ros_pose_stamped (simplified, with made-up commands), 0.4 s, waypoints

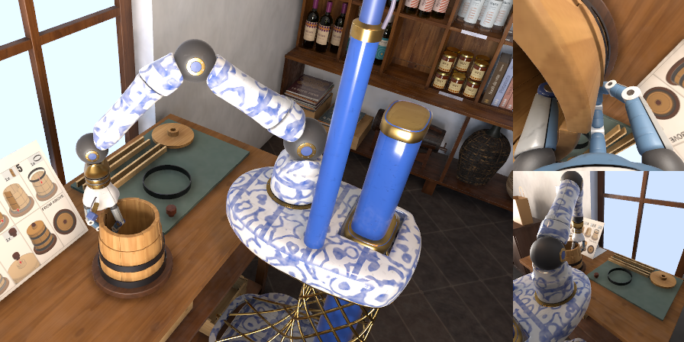R 462 310 109, -7 0 -100, 100 0 -7, 7, tips 0 -23 146, 5 1 144, -7 1 144. Base. Camera -247 978 1049, 32 -73 -61, -88 -47 10
pose: {position: {x: 0.4616, y: 0.3095, z: 0.1091}, orientation: {x: -0.707, y: -0.706, z: 0.024, w: 0.027}}
gripper: {position: 0.0072}
thumb: {thumb_x: 0.0000, thumb_y: -0.0228, thumb_z: 0.1462}
index: {index_x: 0.0046, index_y: 0.0014, index_z: 0.1438}
middle: {middle_x: -0.0070, middle_y: 0.0012, middle_z: 0.1439}
base: {forward: 0.0000, left: 0.0000, turn_left: 0.000}

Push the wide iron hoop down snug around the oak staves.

pose: {position: {x: 0.4564, y: 0.3091, z: 0.1448}, orientation: {x: -0.707, y: -0.706, z: 0.028, w: 0.029}}
gripper: {position: 0.0260}
thumb: {thumb_x: 0.0000, thumb_y: -0.0328, thumb_z: 0.1462}
index: {index_x: 0.0196, index_y: 0.0099, index_z: 0.1448}
middle: {middle_x: -0.0209, middle_y: 0.0096, middle_z: 0.1449}
